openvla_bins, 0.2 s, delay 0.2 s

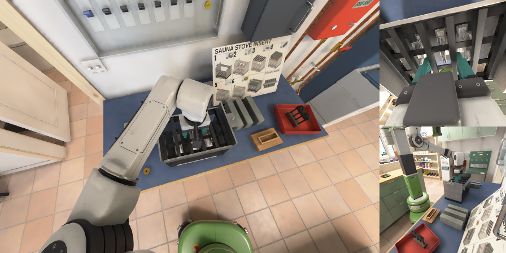R 15 22 514, 0 40 91, 97 -21 10, 63. Camera 651, 0 -41 -91

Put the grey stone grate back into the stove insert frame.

128 129 131 128 128 128 137
